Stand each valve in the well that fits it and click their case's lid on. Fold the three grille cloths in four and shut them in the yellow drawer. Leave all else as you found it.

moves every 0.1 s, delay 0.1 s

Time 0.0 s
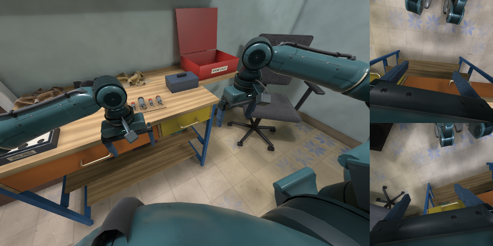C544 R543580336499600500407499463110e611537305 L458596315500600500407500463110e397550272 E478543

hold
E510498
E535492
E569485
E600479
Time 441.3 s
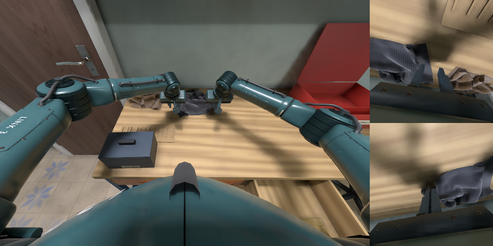C549 R540615379499591542400500499002e590564300 L487617380499591542400500499034e432549309 E500549

L507503496500494500500
L510505494500490500488
L514507491500487500500
L516507490500486500492
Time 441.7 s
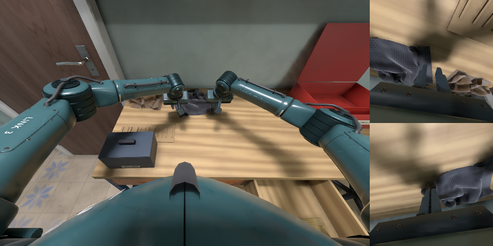C549 R540615379499591542400500499002e590564300 L491619377495591542401500488017e438551309 E500549

L515506491500487500500
L513505492500489500500
L509504495500493500500
L505503497500496500500
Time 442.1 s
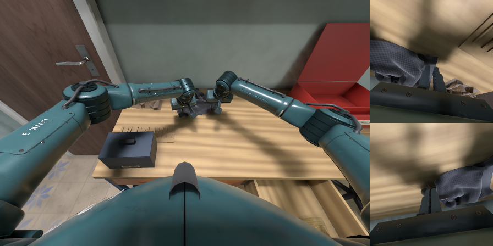C549 R540615379499591542400500499002e590564300 L497621374487591540404500470010e445553309 E500549

hold
hold
hold
L500503501500500499500
L500507503
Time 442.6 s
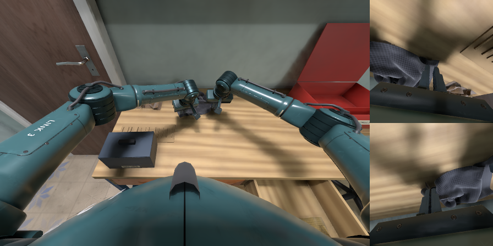C549 R540615379499591542400500499002e590564300 L498622373487591540405500468010e446553309 E500549

L500511504500500499500
L501512505501500499500
L501511504501500498500
L500508503
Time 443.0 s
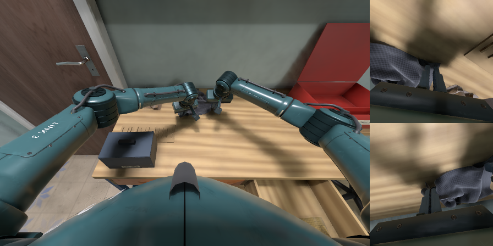C549 R540615379499591542400500499002e590564300 L498626375488591541405502468010e447556308 E500549

L499504502
L500502501
hold
hold
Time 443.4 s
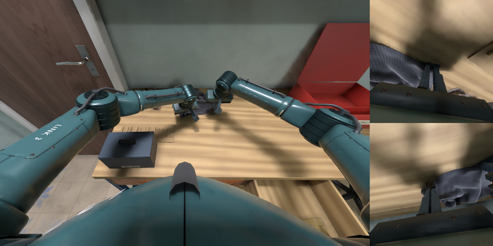C549 R540615379499591542400500499002e590564300 L498628376489591541405503468010e448557308 E500549

hold
hold
L502500500500500500507
L503500501500500500514
L504501501
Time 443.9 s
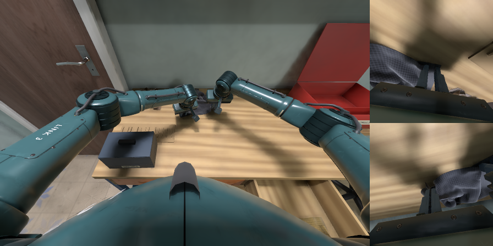C549 R540615379499591542400500499002e590564300 L499628376489591541405503468024e449557308 E500549

L504501501500500500507
L504501501
L503501502500500500507
L504501502
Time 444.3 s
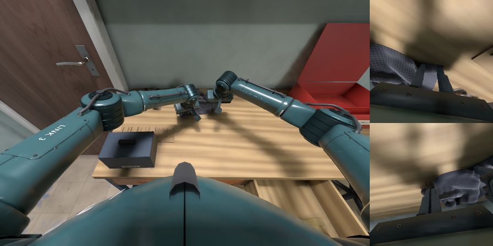C549 R540615379499591542400500499002e590564300 L501628377489591541405503468038e451557308 E500549

L504501501
hold
hold
L500501501
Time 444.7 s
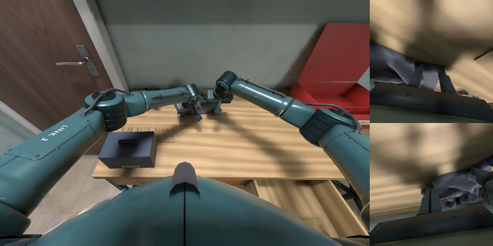C549 R540615379499591542400500499002e590564300 L502628377489590541405503468038e452557308 E500549

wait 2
L500502500499500501500
L499502500499500502500
hold
L500502500500500501500
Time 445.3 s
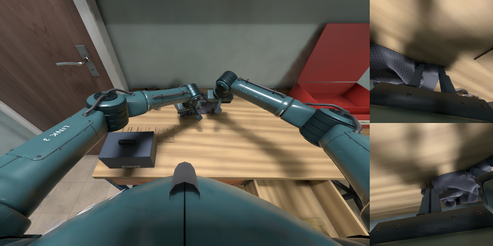C549 R540615379499591542400500499002e590564300 L502628377487591540405501468038e454557308 E500549

hold
hold
L499502500500500500496
hold
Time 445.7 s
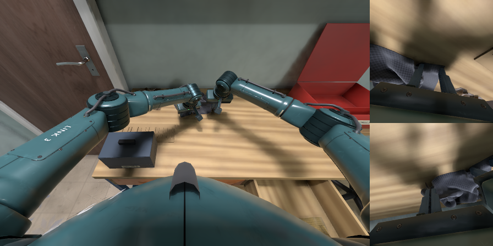C549 R540615379499591542400500499002e590564300 L502628377486590540405500468037e454557308 E500549

hold
hold
L500502500500500500495
hold
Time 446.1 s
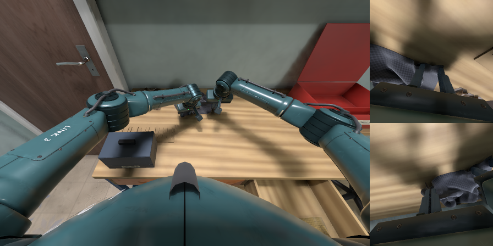C549 R540615379499591542400500499002e590564300 L501628377486590541405500468029e454557308 E500549

hold
hold
L500502500499500500496
hold
hold
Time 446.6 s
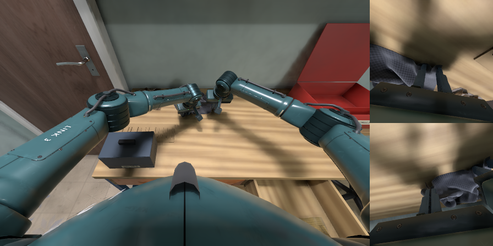C549 R540615379499591542400500499002e590564300 L501628377486591540405500468025e454557308 E500549

hold
L500502500500500500496
hold
hold
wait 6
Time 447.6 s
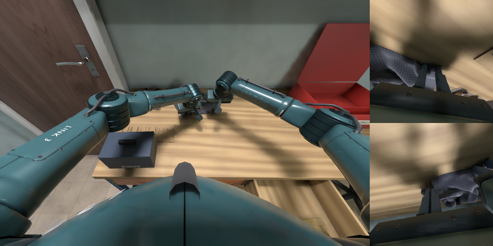C549 R540615379499591542400500499002e590564300 L501628377486591540405500468022e454557308 E500549

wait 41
L499502500500500500495
hold
hold
hold
L500502500500500500496
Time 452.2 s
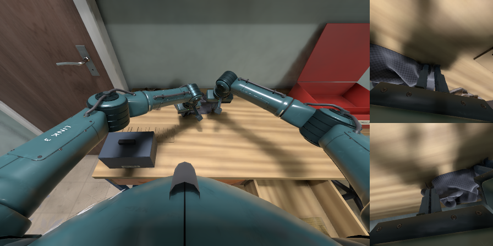C549 R540615379499591542400500499002e590564300 L501628377486591540405500468017e454557308 E500549

Le501497501
hold
hold
hold
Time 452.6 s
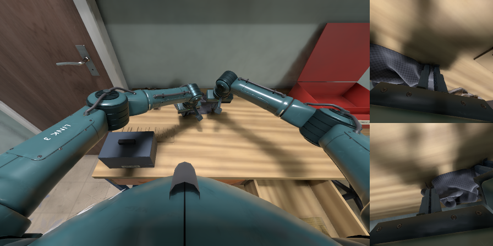C549 R540615379499591542400500499002e590564300 L501628377486590540405500468013e454556308 E500549

L500502500500500500496
hold
hold
hold
L499502500499500500497
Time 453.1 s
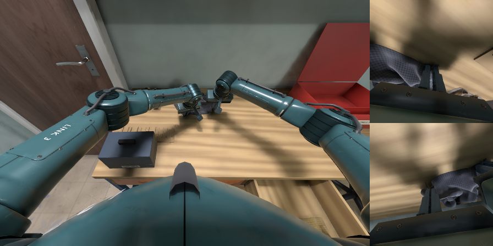C549 R540615379499591542400500499002e590564300 L501628377486590541405500468008e454556308 E500549

hold
L500502500500500500504
hold
L499502500500500500495
